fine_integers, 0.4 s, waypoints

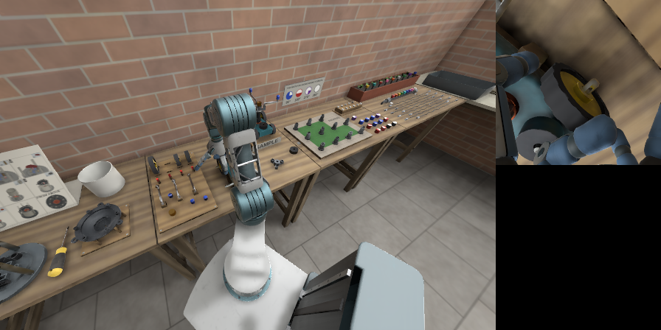R 462 -315 930, 0 0 -100, 89 -46 0, 118, tips 0 -69 157, 126 0 136, 0 68 158, 24 0 98. Base. Head -54 46. Camera -13 98 1558, 40 -56 -72, -81 -59 0
46169,-31540,93031,26816,16290,-16,11801,0,-6871,15720,12607,0,13583,0,6829,15754,2352,0,9822,0,0,0,-9459,8104

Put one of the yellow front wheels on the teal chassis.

49939,-30475,98039,26824,16294,-26,11853,0,-6882,15733,12580,0,13608,0,6829,15806,2347,0,9810,-13,0,0,-9454,8104
